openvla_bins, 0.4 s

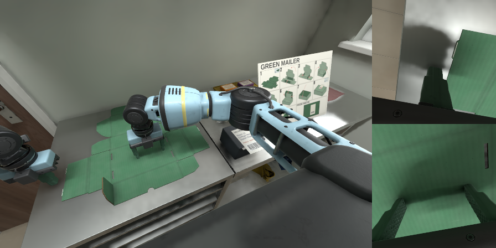R -141 107 569, 0 71 70, 92 -27 27, 90. L -440 187 475, 0 71 70, 93 -27 27, 0. Base. Head -22 45. Camera 1393, 0 -71 -71

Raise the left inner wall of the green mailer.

128 128 128 128 128 128 209 129 130 131 128 127 127 0 128 128 128 128 128
